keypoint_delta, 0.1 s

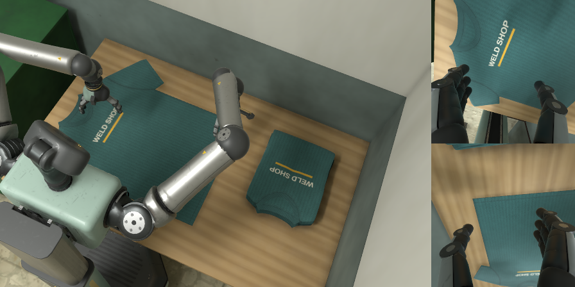R 134 1497 881, 1 100 0, -41 0 -91, 113, tips 0 -65 147, 23 66 148, 0 66 148, -23 66 148. L -347 1460 907, 0 100 0, 100 0 -10, 117, tips 0 68 146, 23 -67 147, 0 -67 147, -23 -67 147. Base. Camera 1671, 5 88 46, 100 -6 0

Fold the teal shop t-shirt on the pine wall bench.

R500510501498500495501500504t500500498i500497499m500497499r500497499 L494514523496500516505499481t500498499i500503500m500503500r500503500 B500500500
